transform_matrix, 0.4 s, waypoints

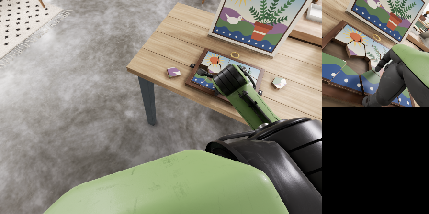R 373 -361 38, 5 -7 -100, 56 -82 9, 43, tips 15 7 124, 15 84 126, 6 45 63, -10 43 56. Base. Head -17 64. Camera 108 -18 575, 42 -13 -90, -30 -95 0
matrix: 0.828 0.559 0.046 0.373 0.561 -0.825 -0.072 -0.361 -0.002 0.085 -0.996 0.038; gripper: 0.043; thumb: 0.015 0.007 0.124; index: 0.015 0.084 0.126; middle: 0.006 0.045 0.063; ring: -0.010 0.043 0.056
base: 0.000 0.000 0.000
head: -0.302 1.121

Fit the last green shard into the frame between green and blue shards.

matrix: 0.829 0.556 0.064 0.379 0.560 -0.824 -0.089 -0.367 0.003 0.110 -0.994 0.045; index: 0.015 0.085 0.126; middle: 0.006 0.044 0.067; ring: -0.010 0.042 0.059
head: -0.303 1.121
